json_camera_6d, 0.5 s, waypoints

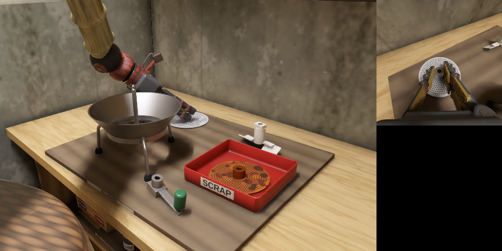R -10 -46 993, 74 48 47, 31 37 -87, 26. Camera 405, -2 -91 -40
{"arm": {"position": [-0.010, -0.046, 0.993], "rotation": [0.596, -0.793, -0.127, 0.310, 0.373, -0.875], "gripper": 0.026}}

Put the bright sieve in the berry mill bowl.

{"arm": {"position": [-0.046, -0.155, 0.886], "rotation": [0.571, -0.818, -0.067, 0.412, 0.356, -0.839], "gripper": 0.014}}
